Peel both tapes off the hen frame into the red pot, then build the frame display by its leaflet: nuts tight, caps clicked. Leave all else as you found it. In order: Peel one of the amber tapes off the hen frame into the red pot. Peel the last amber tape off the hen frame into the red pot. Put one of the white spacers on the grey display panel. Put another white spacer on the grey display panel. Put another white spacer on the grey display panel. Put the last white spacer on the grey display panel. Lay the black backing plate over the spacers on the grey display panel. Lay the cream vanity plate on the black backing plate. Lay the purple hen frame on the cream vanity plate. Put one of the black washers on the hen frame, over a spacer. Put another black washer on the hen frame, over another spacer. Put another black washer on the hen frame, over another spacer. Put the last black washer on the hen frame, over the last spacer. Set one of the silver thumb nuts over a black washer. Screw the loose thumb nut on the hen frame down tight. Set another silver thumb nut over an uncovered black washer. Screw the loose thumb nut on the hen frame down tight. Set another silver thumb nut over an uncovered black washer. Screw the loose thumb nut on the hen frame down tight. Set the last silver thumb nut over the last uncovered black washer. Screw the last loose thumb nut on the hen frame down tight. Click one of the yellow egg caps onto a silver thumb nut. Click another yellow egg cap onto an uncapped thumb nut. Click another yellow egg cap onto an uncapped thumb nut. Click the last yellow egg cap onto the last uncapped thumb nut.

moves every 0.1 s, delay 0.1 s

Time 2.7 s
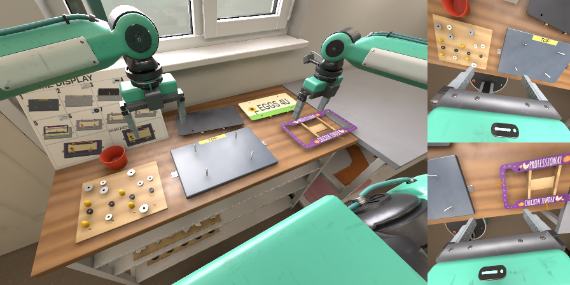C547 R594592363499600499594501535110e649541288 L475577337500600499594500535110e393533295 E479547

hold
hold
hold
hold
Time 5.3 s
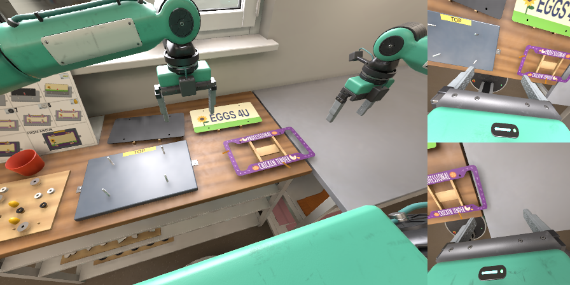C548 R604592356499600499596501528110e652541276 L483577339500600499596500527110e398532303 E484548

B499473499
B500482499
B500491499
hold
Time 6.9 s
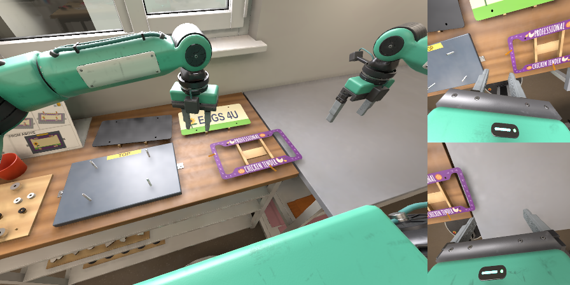C548 R605592356499600499596501528110e653541276 L490594341500600499596500471026e403544308 E484548

L513539504500539500500
L512539504501537499500
L509535502501531499500
L505528501501523500500
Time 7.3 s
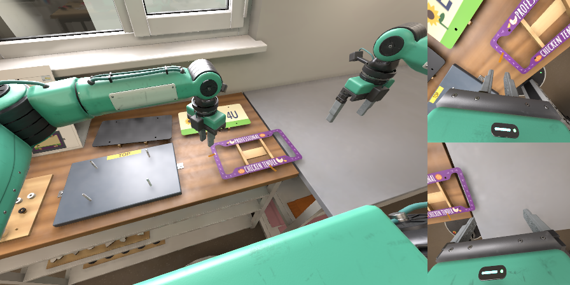C548 R605592356499600499596501528110e653541276 L495611343500600499566499425024e408554311 E484548

L503524500500512500500
R500499498 L502521500
L501515500
L500508499501500500500
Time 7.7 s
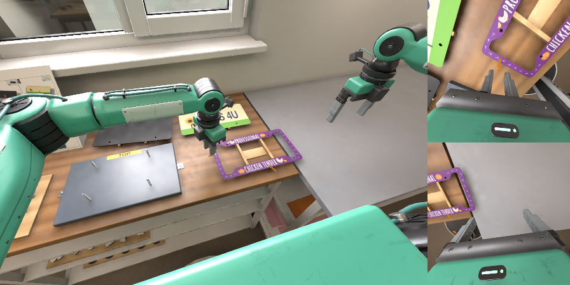C548 R605592356499600499596501528110e653540276 L496621343500600499558499418024e409560311 E484548

hold
hold
L499499499
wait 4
L499498498
hold
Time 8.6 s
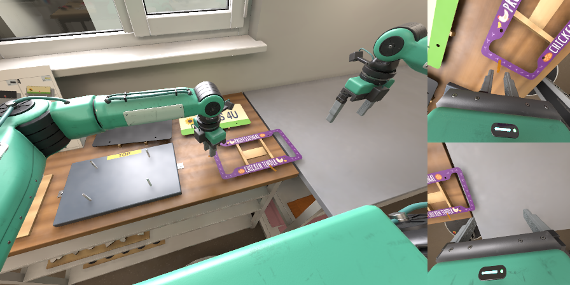C548 R605592356499600499596501528110e653540276 L496622343500600500558500418024e409560311 E484548

hold
hold
L499507500500501500500e503500501
L499514500500502500500e504506501
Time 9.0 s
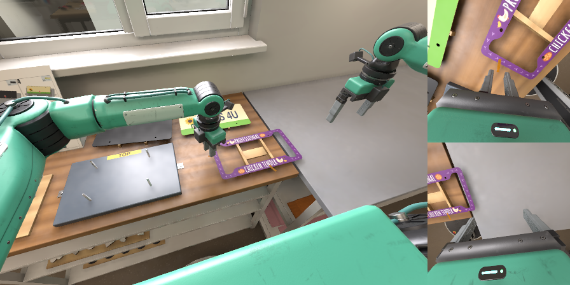C548 R605592356499600499596501528110e653540276 L496623343500600500557500418024e409560311 E484548

L499514500e504509501
L499512500
L499507499
L500503499
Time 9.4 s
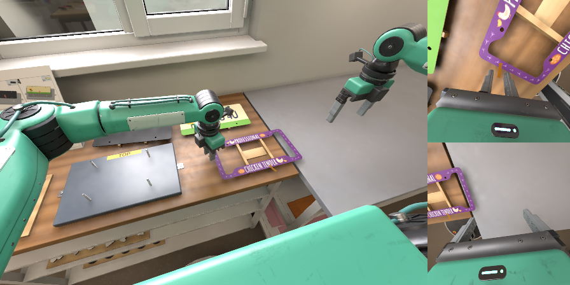C548 R605592356499600499596501528110e653540276 L496629344500600500556500417024e409563311 E484548

hold
L500500499
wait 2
L499499499500500500476
hold
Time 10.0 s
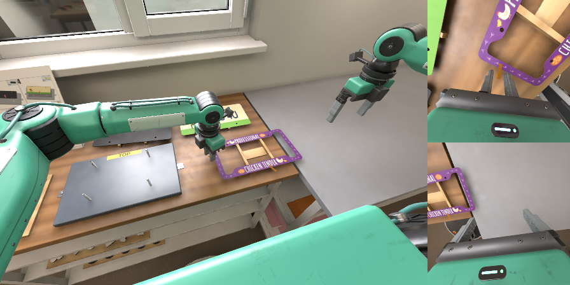C548 R605592356499600499596501528110e653540276 L496629344500600500556500417024e409564311 E484548

hold
hold
L499498499
L499491498
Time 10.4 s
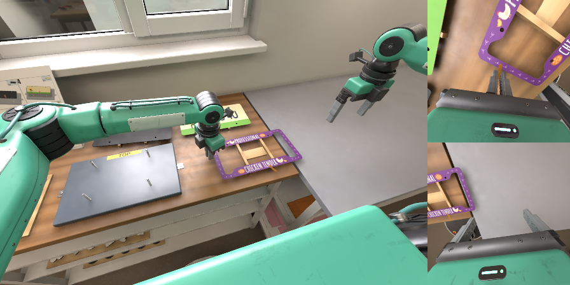C548 R605592356499600499596501528110e653540276 L496629344500600500556500417006e409564311 E484548

L500482498
L499470499
L496461499
L483464497500497501500e488480496
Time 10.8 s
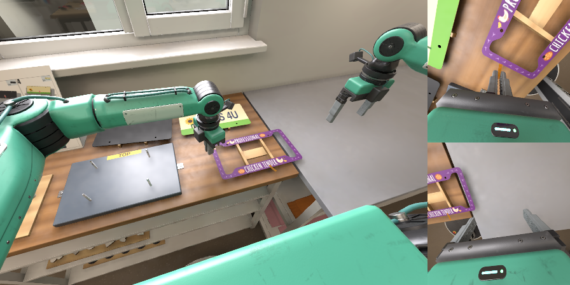C548 R605592356499600499596501528110e653540276 L495617344500600500556500417006e408558311 E484548

L469472496500493501500e476481491
L457485495500491501500
L450496495500490501500
L447499495501489501500
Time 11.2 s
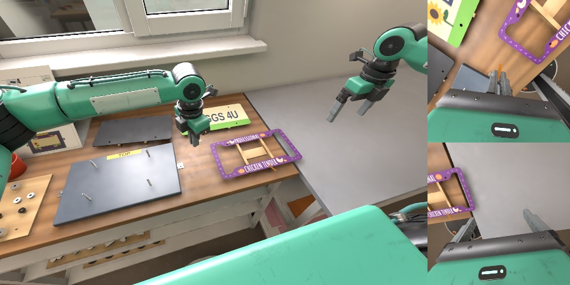C548 R605592356499600499596501528110e653541276 L478610342499600500566501425006e393552305 E484548

L447499495501489502500
L448499495500489502500e463497476
L448499495500489502500e465498475
L448499495500489501500e466499473
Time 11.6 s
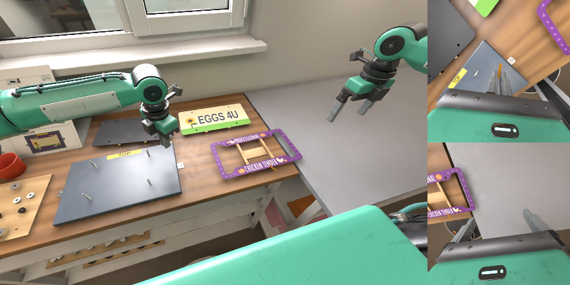C548 R605592356499600499596501528110e653540276 L455609340496600501578504438006e376552294 E484548

L448500495500489501500
L446499495500489502500
L447499495501489502500
L448499495501489502500
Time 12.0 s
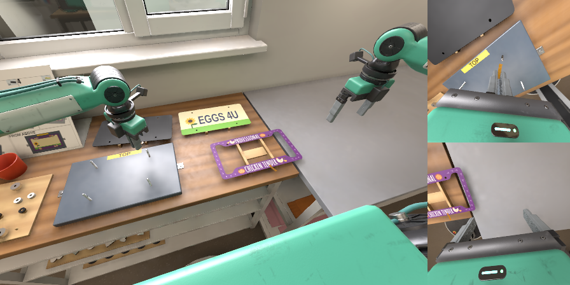C548 R605592356499600499596501528110e653540276 L431610339494600501588506452006e362552280 E484548

L448499494500489502500e477497470
L448499495500490501500
L447499495501489501500
L448499495501489502500
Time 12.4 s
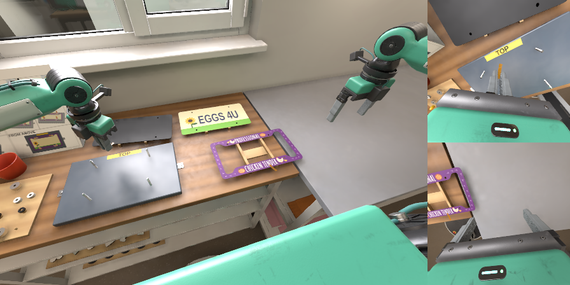C548 R605592356499600499596501528110e653540276 L408609337492600500594507467006e352552266 E484548

L448499495501489502500
L447499495500489502500e487499474
L447499494500489501500e489499476
L448499495501489501500e490499476
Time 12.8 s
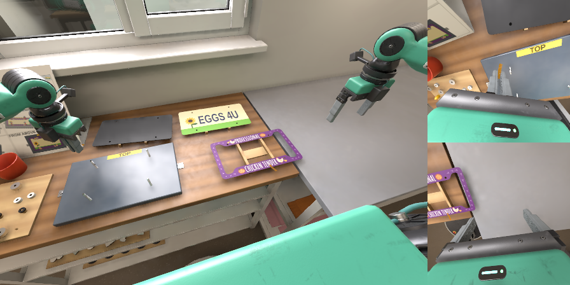C548 R605592356499600499596501528110e653541276 L388610335490599499598510481006e347553257 E484548

L447500494501489502500
L447499495501490502500
L448499495501490502500
L448499494500489502500
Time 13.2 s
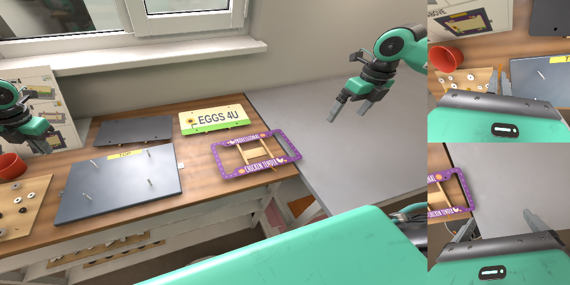C548 R605592356499600499596501528110e653541276 L362610333488599498599512500006e343554245 E484548

L449499495500489502500
L448499495501489502500e498498492
L448500495501489502500
L450500495501489502500
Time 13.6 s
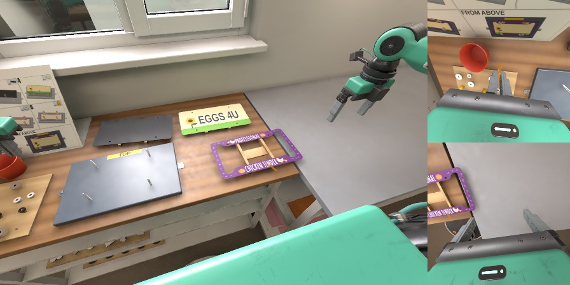C548 R605591356499600499596501528110e653541276 L339609331486599496598514517006e341553240 E484548

L454503495501490502500
L469510496501493501500
L484516498
L494513499
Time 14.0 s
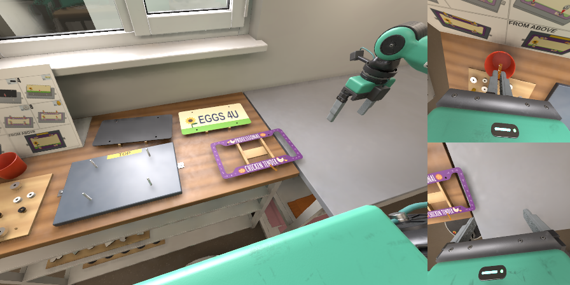C548 R605591356499600499596501528110e654541276 L325613330485599495595515527006e341555240 E484548

L499508499
hold
hold
hold
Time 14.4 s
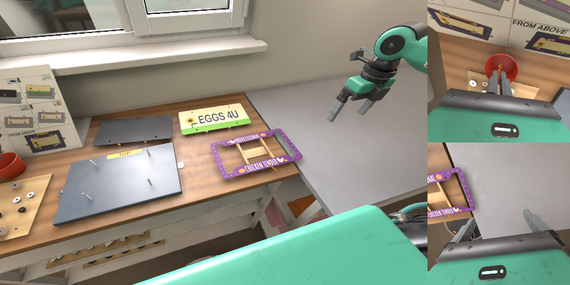C548 R605591356499600499596501528110e653541276 L324616330485599496595515527006e341556240 E484548

hold
hold
L501499500
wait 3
L501510499
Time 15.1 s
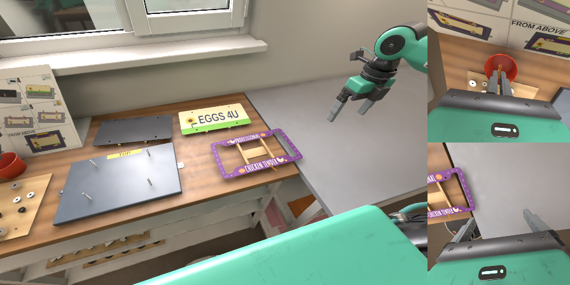C548 R605591356499600499596501528110e653541276 L324616330485599496595515527006e341556240 E484548

L501521498e500505503
L501523498e500504503
L501518498
L501512498
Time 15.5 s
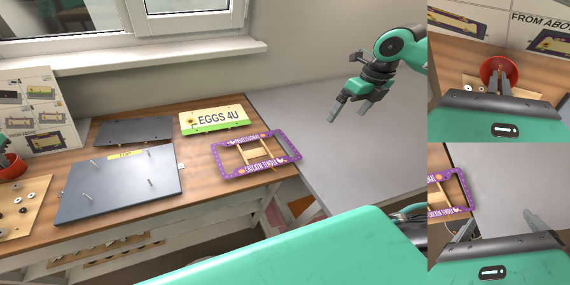C548 R605592356499600499596501528110e654541276 L325626330485599495595516527006e341559240 E484548

L500506499
L500502499
hold
hold
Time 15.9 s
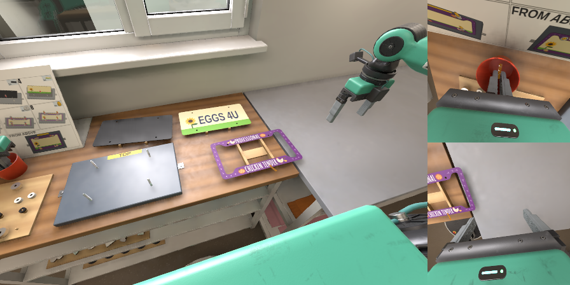C548 R605592356499600499596501528110e653541276 L325628329485599496595515527006e341559240 E484548

hold
L500499499500500500518
hold
hold
hold
